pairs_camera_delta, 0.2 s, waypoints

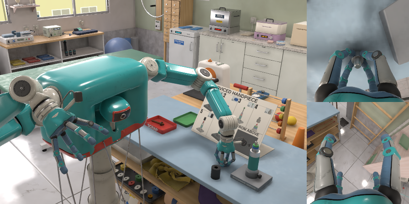R -173 121 795, 71 71 -2, -59 58 -56, 126, tips 0 -73 123, 72 0 123, 0 72 123, -72 0 123. L 340 292 1497, 1 92 39, 83 21 -52, 21, tips 0 16 123, 17 0 123, 0 -18 123, -17 0 123. Base. Camera 869, 0 -92 -39

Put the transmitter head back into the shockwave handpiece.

R: position x=+0 y=+0 z=+0 middle middle_x=+0 middle_y=+0 middle_z=+0 | L: position x=+0 y=+0 z=-1 grip=-15 thumb thumb_x=+0 thumb_y=-15 thumb_z=-8 index index_x=-20 index_y=+0 index_z=-11 middle middle_x=+0 middle_y=+21 middle_z=-11 ring ring_x=+19 ring_y=+0 ring_z=-11 | base forward=+0 left=+0 turn_left=+0.0
